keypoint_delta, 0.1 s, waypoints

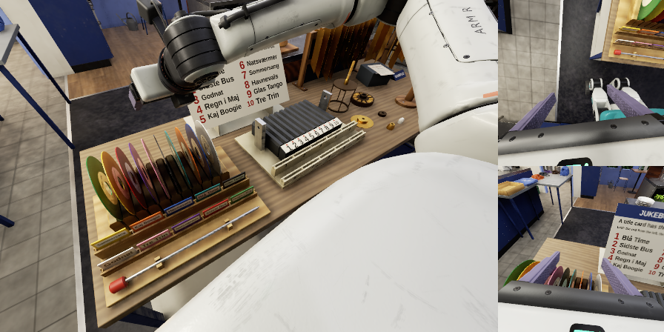R -204 249 433, -53 59 61, 78 7 62, 105. L -343 240 -109, 0 100 0, 68 0 74, 128. Base. Head -41 49. Camera 1303, 0 75 66, 100 0 0

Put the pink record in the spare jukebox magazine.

R483501448565541515487531445 L500500501 B500500500 E500499
